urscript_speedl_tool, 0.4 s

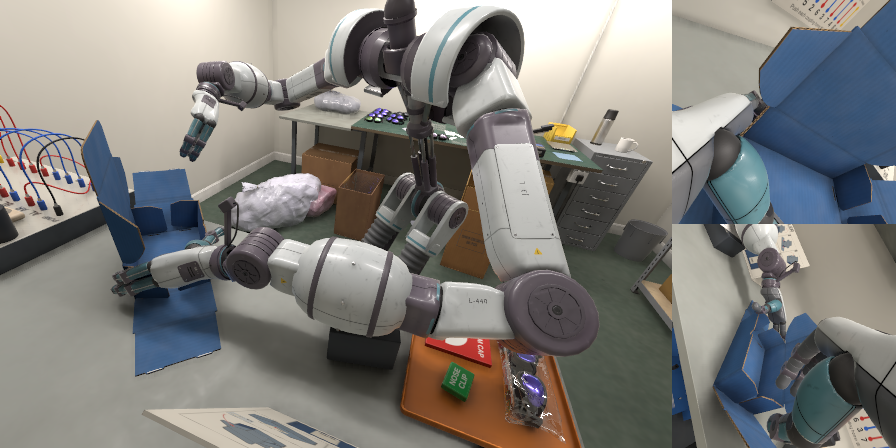R -373 301 826, -39 86 -34, 34 -21 -91, 33, tips 21 30 153, 30 83 155, 5 84 154. L -312 421 530, -50 36 79, 77 -24 60, 119, tips 22 45 129, 30 -160 130, 6 -176 138. Base. Camera 491, 5 51 86, 100 -9 0

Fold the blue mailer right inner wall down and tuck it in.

speedl(in_tool([-0.109, -0.155, 0.041, -0.18, 0.83, 0.29]), a=5) # right
rq_move(188) # right
set_thumb([0.001, 0.004, 0.000]) # right
set_index([0.000, 0.000, 0.000]) # right
set_middle([0.000, 0.000, 0.000]) # right
speedl(in_tool([0.000, 0.000, 0.000, 0.00, 0.00, 0.00]), a=5) # left
rq_move(0) # left
set_thumb([0.000, 0.000, 0.000]) # left
set_index([0.000, 0.000, 0.000]) # left
set_middle([0.000, 0.000, 0.000]) # left
set_base([0.000, 0.000, 0.000])
